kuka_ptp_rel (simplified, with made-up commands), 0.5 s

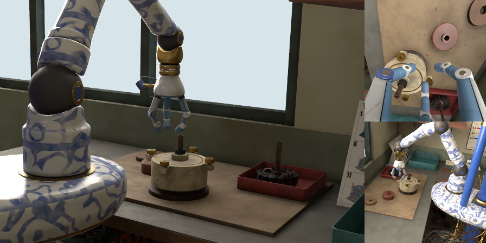R joints -33 27 -13 104 7 50 17, 477 178 169, 0 -1 -100, 100 1 0, 44, tips 0 -30 147, 26 15 146, -26 15 146. Torso joints 558. Base. Camera -406 -1039 473, 60 78 -19, 80 -60 3

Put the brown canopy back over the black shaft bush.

PTP_REL {A1 -5.33, A2 13.07, A3 0.78, A4 -11.92, A5 2.58, A6 -0.94, A7 4.77}
GRIP(44.3)
